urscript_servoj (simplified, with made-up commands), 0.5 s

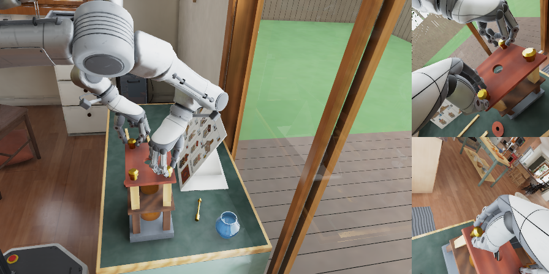R joints 98 30 -127 63 -53 90 -5, 606 -180 288, -1 0 -100, -77 -64 1, 22, tips 15 29 134, 26 67 136, 7 68 136, -11 44 71. L joints 104 27 -124 127 32 -64 137, 512 -35 287, 0 0 -100, -98 18 0, 22, tips 15 -29 134, 26 -68 136, 7 -68 136, -11 -43 71. Torso joints 921. Base. Camera 518 -844 866, 23 79 -57, 97 -21 9
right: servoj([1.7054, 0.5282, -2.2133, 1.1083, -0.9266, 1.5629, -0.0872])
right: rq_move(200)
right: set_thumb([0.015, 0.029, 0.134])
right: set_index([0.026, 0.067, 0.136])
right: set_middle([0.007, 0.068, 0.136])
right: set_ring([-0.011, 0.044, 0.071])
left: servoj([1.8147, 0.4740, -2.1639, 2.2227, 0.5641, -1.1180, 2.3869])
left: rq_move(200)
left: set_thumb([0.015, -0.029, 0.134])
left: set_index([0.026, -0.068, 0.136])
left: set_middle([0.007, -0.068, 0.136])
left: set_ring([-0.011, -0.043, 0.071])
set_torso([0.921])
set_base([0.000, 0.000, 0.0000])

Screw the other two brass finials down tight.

right: servoj([1.6386, 0.5645, -2.1877, 1.0269, -0.7586, 1.5791, 0.1574])
right: rq_move(245)
right: set_thumb([0.018, 0.057, 0.125])
right: set_index([0.024, 0.055, 0.131])
right: set_middle([0.006, 0.057, 0.131])
right: set_ring([-0.011, 0.044, 0.066])
left: servoj([1.7954, 0.5609, -2.2278, 2.1774, 0.3133, -0.8351, 2.1398])
left: rq_move(245)
left: set_thumb([0.018, -0.060, 0.125])
left: set_index([0.024, -0.056, 0.132])
left: set_middle([0.007, -0.057, 0.130])
left: set_ring([-0.011, -0.044, 0.067])
set_base([0.000, 0.000, 0.0003])
